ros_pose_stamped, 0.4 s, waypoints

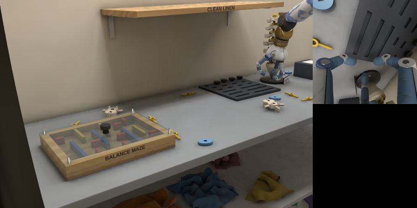R 521 4 61, 26 1 -97, 95 -17 25, 42, tips 0 -29 132, 25 15 133, -25 15 133. Base. Camera -453 1204 433, 81 -50 -32, -53 -85 -3
pose: {position: {x: 0.5214, y: 0.0041, z: 0.0613}, orientation: {x: 0.758, y: 0.639, z: 0.101, w: 0.081}}
gripper: {position: 0.0423}
thumb: {thumb_x: 0.0000, thumb_y: -0.0294, thumb_z: 0.1325}
index: {index_x: 0.0254, index_y: 0.0145, index_z: 0.1325}
middle: {middle_x: -0.0248, middle_y: 0.0146, middle_z: 0.1325}
base: {forward: 0.0000, left: 0.0000, turn_left: 0.000}

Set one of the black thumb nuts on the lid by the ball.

pose: {position: {x: 0.6180, y: 0.1005, z: 0.0620}, orientation: {x: 0.696, y: 0.659, z: 0.283, w: -0.037}}
gripper: {position: 0.0426}
index: {index_x: 0.0258, index_y: 0.0150, index_z: 0.1325}
middle: {middle_x: -0.0247, middle_y: 0.0146, middle_z: 0.1326}
base: {forward: 0.0000, left: 0.0001, turn_left: 0.000}
